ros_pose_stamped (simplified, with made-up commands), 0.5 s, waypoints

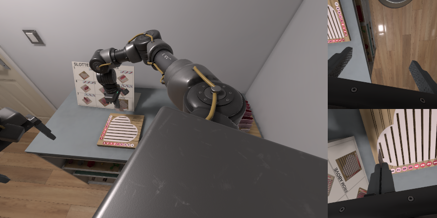R 555 -454 136, 0 1 -100, -33 94 1, 1. L 453 -56 394, 0 0 -100, 0 100 0, 110. Base. Head -66 49. Camera 82 -72 732, 27 -60 -75, -91 -41 0
right_pose: {position: {x: 0.5547, y: -0.4537, z: 0.1362}, orientation: {x: -0.170, y: 0.986, z: 0.003, w: 0.000}}
right_gripper: {position: 0.0010}
left_pose: {position: {x: 0.4535, y: -0.0563, z: 0.3938}, orientation: {x: 0.000, y: -1.000, z: -0.001, w: 0.000}}
left_gripper: {position: 0.1100}
base: {forward: 0.0000, left: 0.0000, turn_left: 0.000}
head: {pan: -1.144, tilt: 0.855}

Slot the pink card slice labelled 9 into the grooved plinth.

right_pose: {position: {x: 0.5592, y: -0.4539, z: 0.0862}, orientation: {x: -0.169, y: 0.984, z: -0.004, w: -0.058}}
right_gripper: {position: 0.0002}
left_pose: {position: {x: 0.4532, y: -0.0564, z: 0.3936}, orientation: {x: 0.000, y: -1.000, z: 0.000, w: 0.000}}
base: {forward: 0.0002, left: 0.0000, turn_left: 0.000}
